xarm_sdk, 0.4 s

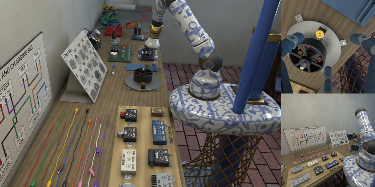R 320 -390 118, 13 -1 -99, -99 4 -13, 99, tips 0 -60 147, 48 28 146, -49 28 147. Base. Camera 414 1062 743, -3 -86 -52, -100 0 5
arm.set_servo_cartesian([320.1, -389.7, 118.1, -172.8, 0.0, -92.3])
arm.set_gripper_position(592)
arm.move_thumb(0.0, -59.9, 146.7)
arm.move_index(48.2, 27.9, 146.3)
arm.move_middle(-49.3, 28.2, 146.7)
base.move(0.0, 0.0, 0.0)

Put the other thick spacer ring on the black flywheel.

arm.set_servo_cartesian([282.1, -492.8, 95.9, -178.4, 0.2, -110.5])
arm.set_gripper_position(398)
arm.move_thumb(0.0, -47.9, 146.6)
arm.move_index(30.3, 17.6, 136.5)
arm.move_middle(-32.6, 18.4, 138.5)
base.move(0.0, 0.1, 0.0)
